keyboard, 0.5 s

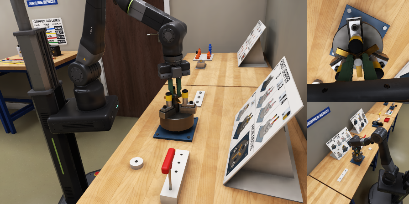R 55 342 819, 1 100 0, 98 -1 20, 17. Base. Camera 495, -3 41 91, 100 8 0

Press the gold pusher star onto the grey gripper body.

> r3 z15
